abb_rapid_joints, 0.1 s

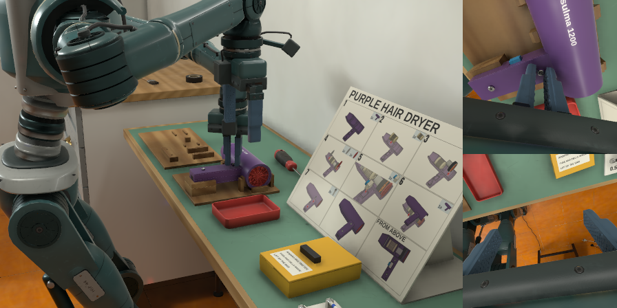R joints 90 96 -74 130 -80 102 -146, 288 -390 256, 0 0 -100, 0 -100 0, 110. L joints 75 2 -95 88 75 -84 144, 386 -74 67, 0 0 -100, 84 -54 0, 12. Torso joints 425. Base. Camera -47 -1270 543, 32 88 -34, 94 -34 0
T_ROB_R: MoveAbsJ [90.4,96.5,-74.4,129.7,-79.7,102.0,-145.7], vmax, fine, tool0;
T_ROB_R: g_MoveTo 110.0;
T_ROB_L: MoveAbsJ [75.1,2.4,-94.8,87.6,75.5,-84.1,143.8], vmax, fine, tool0;
T_ROB_L: g_MoveTo 12.3;
Set_torso [424.7];
Set_base [0.0,0.0,0.0];

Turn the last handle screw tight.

T_ROB_L: MoveAbsJ [74.6,2.5,-94.3,87.6,74.9,-84.5,149.4], vmax, fine, tool0;
T_ROB_L: g_MoveTo 1.5;
Set_base [-0.1,0.0,0.0];
